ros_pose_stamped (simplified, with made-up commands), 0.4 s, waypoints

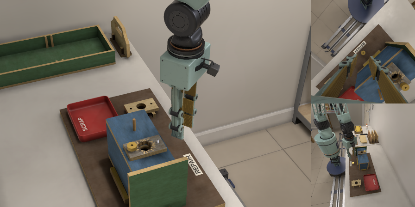R 377 -418 180, 0 0 -100, 79 62 0, 44. Camera 834 547 1094, -29 -73 -62, -93 37 0
pose: {position: {x: 0.3774, y: -0.4182, z: 0.1800}, orientation: {x: 0.439, y: 0.899, z: -0.002, w: 0.000}}
gripper: {position: 0.0439}

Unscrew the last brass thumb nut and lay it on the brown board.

pose: {position: {x: 0.3927, y: -0.4144, z: 0.2317}, orientation: {x: 0.671, y: 0.742, z: 0.002, w: -0.001}}
